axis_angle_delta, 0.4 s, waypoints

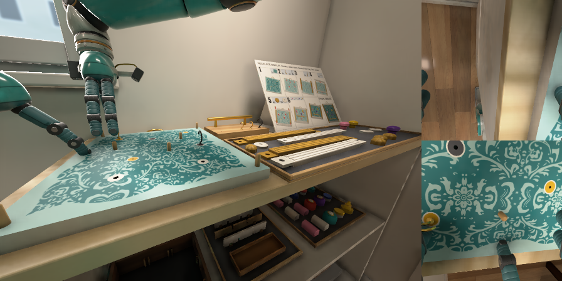R 533 49 860, -23 -3 -97, -96 -13 23, 126, tips 0 -73 146, 12 74 147, -12 74 146. L 504 168 817, 2 -16 -99, 2 -99 16, 126, tips 0 76 145, 12 -74 147, -12 -74 147. Base. Head -23 17. Camera 176 -36 924, 88 -37 -29, -39 -92 0

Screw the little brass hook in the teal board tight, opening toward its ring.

right position: -0.3 -1.9 -0.1; rotation: -0.48 -0.33 -0.81 0.2; thumb: 0.0 -0.3 -0.1; index: 0.0 -0.1 0.0; middle: 0.0 0.0 0.0
left position: -0.1 0.2 -1.3; rotation: 0.98 0.21 0.06 4.3; gripper: 11.8; thumb: 0.0 -1.5 0.5
base: 0.0 0.0 0.0
head: 0.1 0.0
